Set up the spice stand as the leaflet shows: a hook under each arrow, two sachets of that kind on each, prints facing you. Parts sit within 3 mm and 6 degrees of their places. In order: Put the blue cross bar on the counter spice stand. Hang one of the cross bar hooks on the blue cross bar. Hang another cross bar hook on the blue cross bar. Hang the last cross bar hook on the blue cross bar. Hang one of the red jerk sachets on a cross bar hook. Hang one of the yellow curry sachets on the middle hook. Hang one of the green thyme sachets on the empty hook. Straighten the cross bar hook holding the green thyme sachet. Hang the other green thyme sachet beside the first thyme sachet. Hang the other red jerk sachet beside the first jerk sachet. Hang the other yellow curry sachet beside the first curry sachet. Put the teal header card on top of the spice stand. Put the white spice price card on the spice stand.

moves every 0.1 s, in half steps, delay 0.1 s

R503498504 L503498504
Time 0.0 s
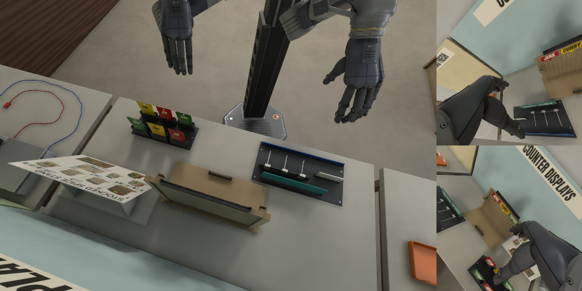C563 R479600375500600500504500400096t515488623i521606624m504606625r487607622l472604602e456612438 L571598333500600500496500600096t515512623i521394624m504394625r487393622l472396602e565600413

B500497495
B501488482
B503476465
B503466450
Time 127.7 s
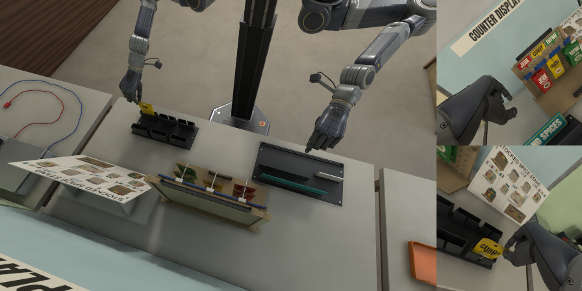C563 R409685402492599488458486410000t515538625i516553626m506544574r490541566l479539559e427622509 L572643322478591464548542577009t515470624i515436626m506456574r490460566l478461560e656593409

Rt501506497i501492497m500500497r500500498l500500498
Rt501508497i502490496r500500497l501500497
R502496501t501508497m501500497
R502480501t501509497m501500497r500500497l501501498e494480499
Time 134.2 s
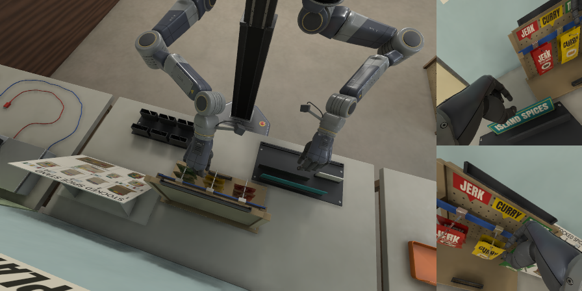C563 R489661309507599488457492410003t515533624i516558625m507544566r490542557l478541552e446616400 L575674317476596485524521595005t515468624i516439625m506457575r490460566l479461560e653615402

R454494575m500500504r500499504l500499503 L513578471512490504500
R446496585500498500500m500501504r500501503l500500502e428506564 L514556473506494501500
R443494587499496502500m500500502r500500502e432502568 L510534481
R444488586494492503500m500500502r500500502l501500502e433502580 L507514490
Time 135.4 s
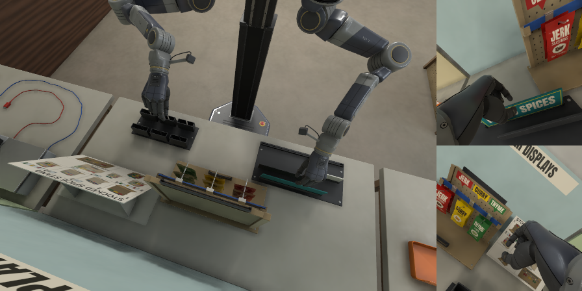C563 R451646357498593463486463408005t515533624i516562625m507544574r490540566l478539559e411617461 L578691310474596492517513598005t515468624i516439625m506457575r490460566l479461560e648623396

R470482536490490506500e506486574
R484492517e504490531
R495498504499498502500e501494507
Re499500502
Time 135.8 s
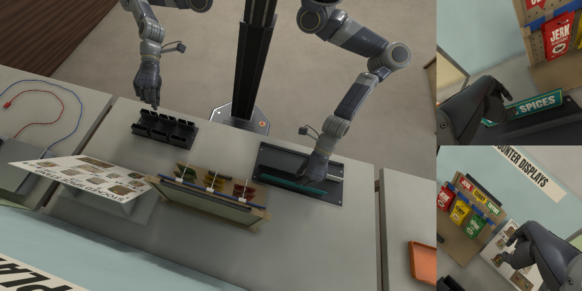C563 R446643363497590457494457410005t515533624i516562625m507544574r490540566l478539559e412614478 L578691311474596492517513598005t515468624i516439625m506457575r490460566l479461560e648624395

hold
hold
L500510500
L497524496
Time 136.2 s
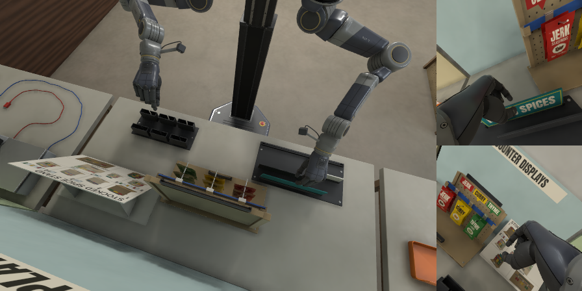C563 R446643363497590457494457410005t515533624i516562625m507544574r490540566l478539559e412614479 L578691310474596492517513598005t515468624i516439625m506457575r490460566l479461560e648623395

L496532495e489520492
L497534494t500495500i500502500e487522491
L497526496i500503500e490516493
L498516499t500495500i500503500e495510497
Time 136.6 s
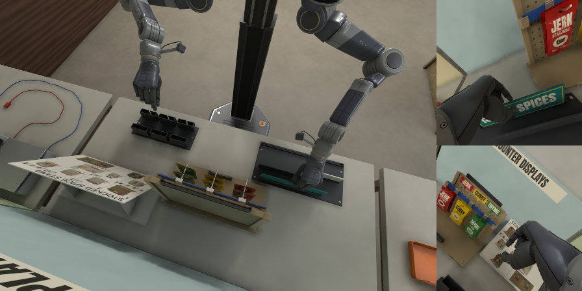C563 R446643363497590457494457410005t515533624i516562625m507544574r490540566l478539559e412614478 L577698309474596492517512598002t515466624i516439625m506457575r490460566l479461560e646628394

Lt500495500i500503500e496506498
Lt500496500i500503500
L501498503t500495500i500504500
Lt500500499
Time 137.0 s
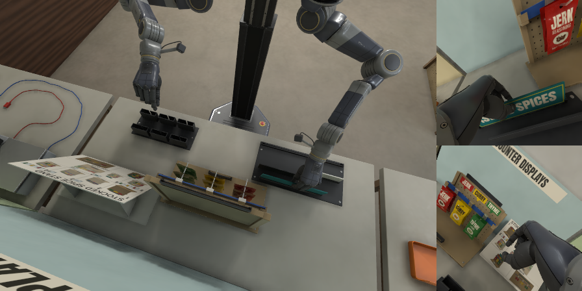C563 R446643363497590457494457410005t515533624i516562625m507544574r490540566l478539559e412614478 L577700309474596492517513598000t515461625i516443625m506457575r490460566l479461560e645629394

Lt500496499i500502499
Lt501492497i501506497m500500497r500500498l500500498
L501496503t501488496i501508497r500500497
L501480503m500500497r500500497l501500497
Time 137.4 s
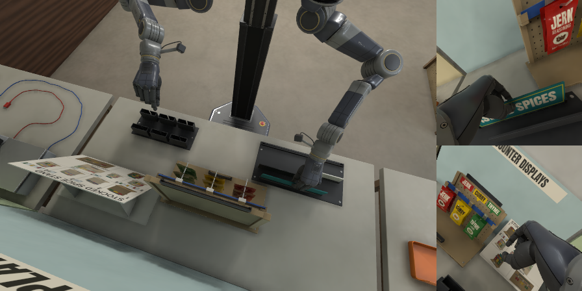C563 R446643363497590457494457410005t515533624i516562625m507544574r490540566l478539559e412614478 L577700309474596492517513598000t515459624i516444625m506456573r490460565l479461559e645629394

L499462502t501491497m500500497r500500497
L495442502i502509497m500500497r500500497l501499497e508464493
L489428503m500500497r500500497e507456490
L472420506m500500497r500500497l500500498e503456486
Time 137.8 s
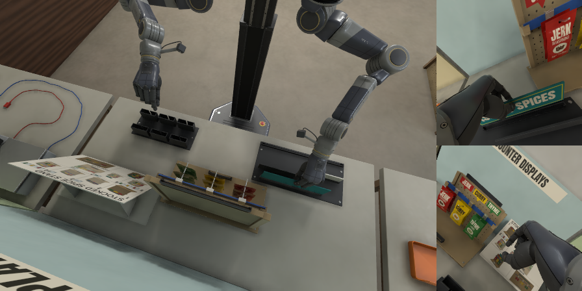C563 R446643363497590457494457410005t515533624i516562625m507544574r490540566l478539559e412614478 L576690309474596492517513598000t515459624i516444625m506456569r490460561l479460555e647625394

L455416508i501508497m500500497r500499497l500500498e495464479
L447414510e491464475
L444414511m500500497r500499498l500499498e486462470
L444416511e483462468
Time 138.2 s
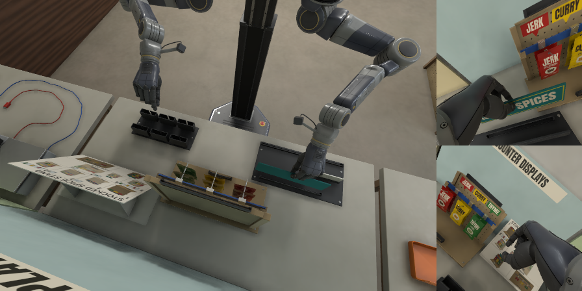C563 R446643363497590457494457410005t515533624i516562625m507544574r490540566l478539559e412614478 L567672310474596492517513598000t515459624i517445625m506456566r490459558l479460553e646616390

L444416511e479456466
L444416511m500499498r500499499l500499499e474450464
L443416509e468454463
L441418505e463456463
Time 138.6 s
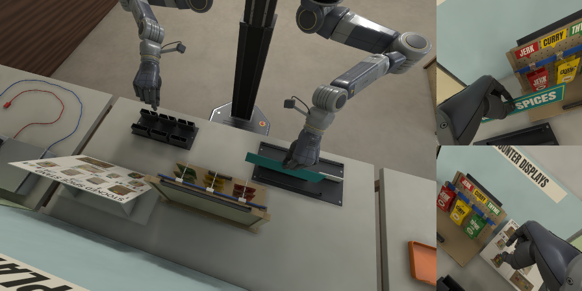C563 R446643363497590457494457410005t515533624i516562625m507544574r490540566l478539559e412614478 L554653312474596492517513598000t515459624i517445625m507455563r490459557l478459551e642606383

L436422500497500501500r499499499e455454461
L432428496
L428432487496500498500
L424440480496500498500
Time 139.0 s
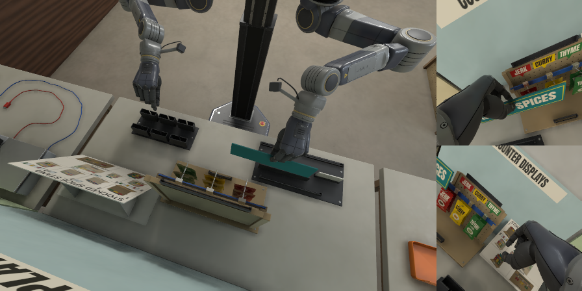C563 R446643363497590457494457410005t515533624i516562625m507544574r490540566l478539559e412614478 L539637311474596491517514598000t515459624i517445625m507455563r490458556l478458551e632596374

L421446474496500500500e424468460
L419454469494500499500e418470463
L417458465494500499500e416482467
L418462463494500499500e409488470
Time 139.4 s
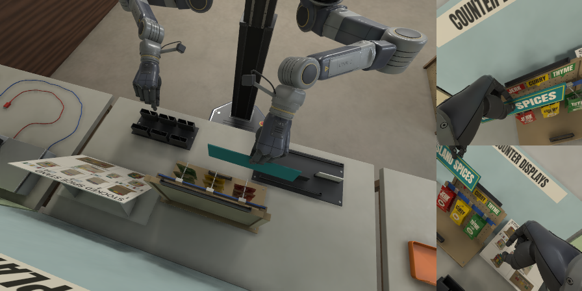C563 R446643363497590457494457410005t515533624i516562625m507544574r490540566l478539559e412614478 L521625305476596487517517597000t515459624i517445625m507455563r490458556l478458551e615589365

L419464462494500499500e407486478
L423466462494500499500
L428470460493500501500
L441484458
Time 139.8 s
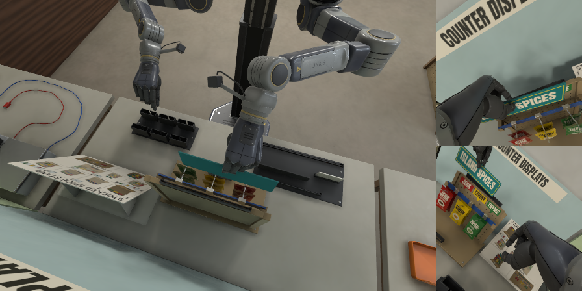C563 R446643363497590457494457410005t515533624i516562625m507544574r490540566l478539559e412614479 L503618296476596484518520596000t515459624i517445625m507455563r490458556l478458551e595586360

L455498456
L470506459t502491497r500499500
L479506466
L491504482
